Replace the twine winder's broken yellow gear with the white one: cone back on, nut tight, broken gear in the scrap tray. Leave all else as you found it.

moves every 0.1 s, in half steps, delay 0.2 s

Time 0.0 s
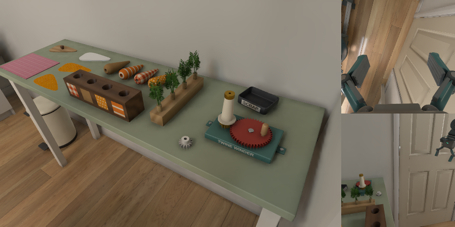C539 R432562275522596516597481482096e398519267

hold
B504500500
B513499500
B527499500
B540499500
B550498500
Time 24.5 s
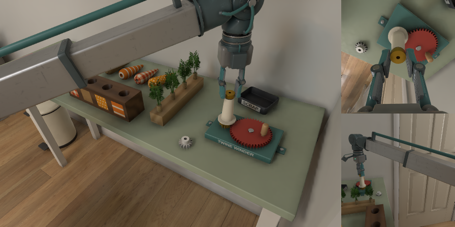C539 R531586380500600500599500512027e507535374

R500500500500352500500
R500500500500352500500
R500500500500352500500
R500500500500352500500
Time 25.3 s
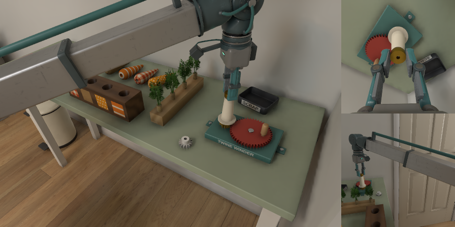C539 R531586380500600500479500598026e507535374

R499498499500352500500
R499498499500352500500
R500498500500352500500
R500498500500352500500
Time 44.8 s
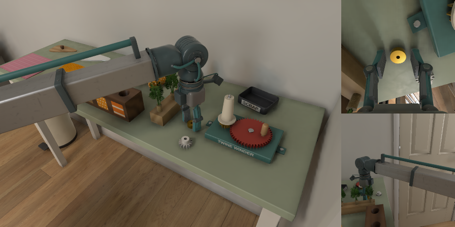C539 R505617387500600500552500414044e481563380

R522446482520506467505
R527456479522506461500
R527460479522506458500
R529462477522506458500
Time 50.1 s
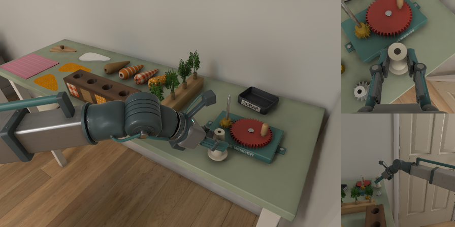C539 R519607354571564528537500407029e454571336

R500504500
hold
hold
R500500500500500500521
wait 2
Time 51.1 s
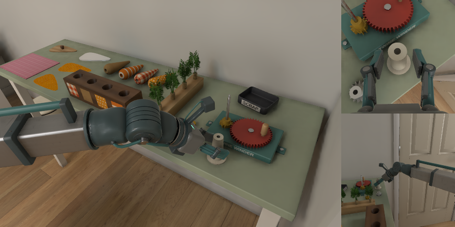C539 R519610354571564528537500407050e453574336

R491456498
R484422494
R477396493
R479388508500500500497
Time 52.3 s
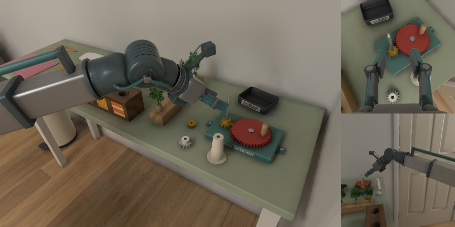C539 R521588373570565531540500408041e456554350

R534590523
R526570513
R517552508
R512534505
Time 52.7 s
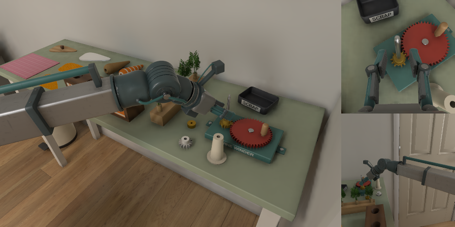C539 R528603379569565531541500409039e463567356

R506520503
hold
hold
R500500500500500500474
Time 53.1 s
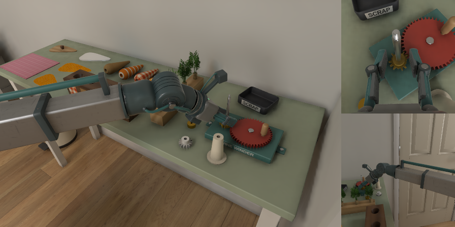C539 R530609380569565532541500409039e466573357

hold
hold
hold
hold
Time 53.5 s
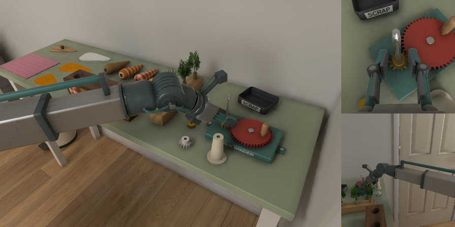C539 R530609380569565532541500409031e466573357

hold
hold
R500500500500500500493
hold
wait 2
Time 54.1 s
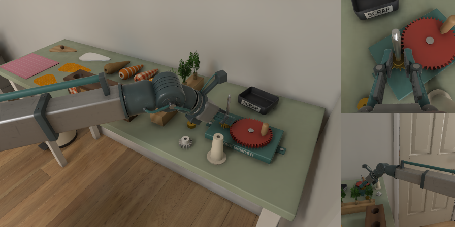C539 R530609380570565531541500409019e466573357

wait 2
R500466500
R500432500
R500394500
R500374500
R500364500
R500358500
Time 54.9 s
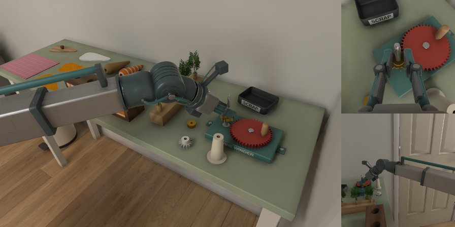C539 R530600380569565531541500409019e466566357

R503358503
R507362507500496500500
R525380523500484500500
R543406539501472499500
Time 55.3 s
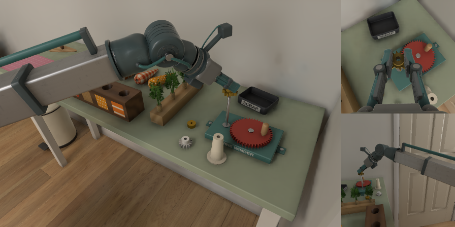C539 R530578380569565531541500409019e466546357

R558442553501462499500
R565470559501456499500
R569490561500454500500
R571498562500454500500
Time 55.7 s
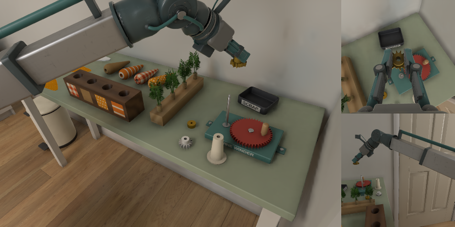C539 R535561385565565540552500415019e475531358

R571500562500454500500
R569500563500452500500
R569500563500452500500
R568508562503454500500
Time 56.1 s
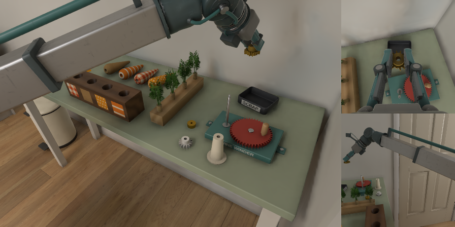C539 R547560396553565555572500431019e493529360

R564534558503458500500
R555568550501464501500
R537600534500474500500
R521624519
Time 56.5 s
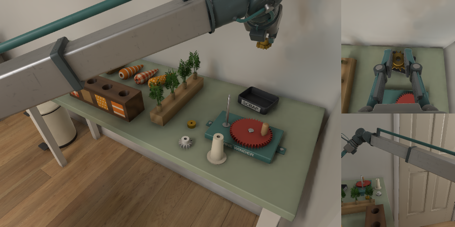C539 R558561406537565567588500452019e513530363

R507636507
R501638501
R500624500
R500602500
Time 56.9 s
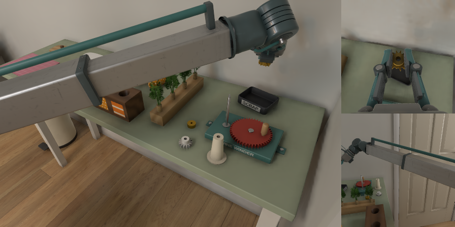C539 R563579410529564571593500462019e522546365

R500566500
hold
hold
hold
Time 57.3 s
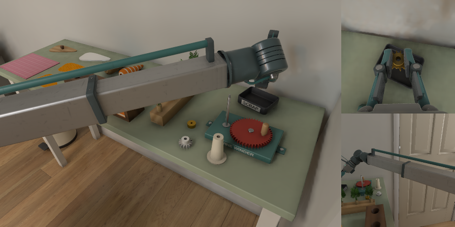C539 R563597410529564571593500462019e522563365

hold
R500528500
R501554501
R501572501
R501570501
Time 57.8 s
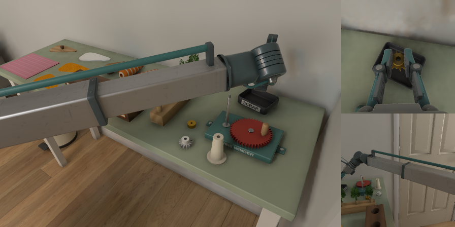C539 R563599410529565571593500462019e522564365

R500556500
R500542500
R499526499
hold
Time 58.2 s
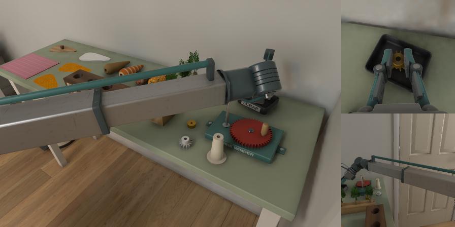C539 R563610411529564571593500462019e522574365

hold
R500500500
hold
hold
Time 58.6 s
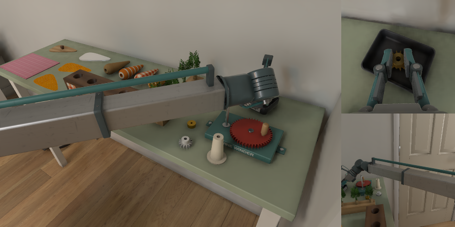C539 R563613411529565571593500462019e522577365

R500500500500500500513
hold
hold
hold
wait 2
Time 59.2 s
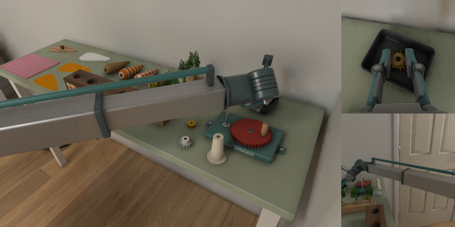C539 R563613411529565571593500462030e522577365

R500484500
R500454500
R500418500
R500390500
